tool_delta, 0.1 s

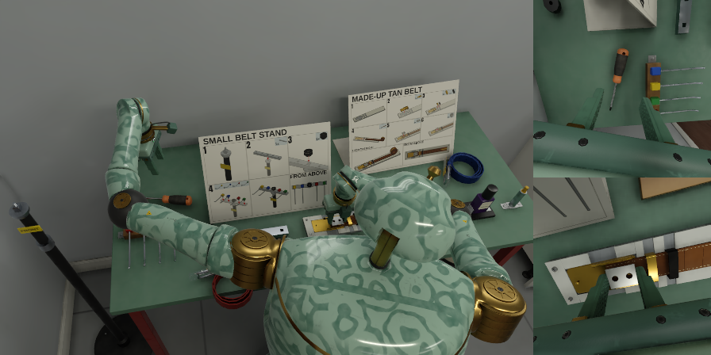R 263 1149 734, 0 100 1, 98 -1 19, 39. L -308 974 813, 14 99 -1, -10 0 -100, 52. Base. Camera 1188, 2 79 62, 100 -3 0

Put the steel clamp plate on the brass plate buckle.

R500501504500500500496 L500500500 B500500500
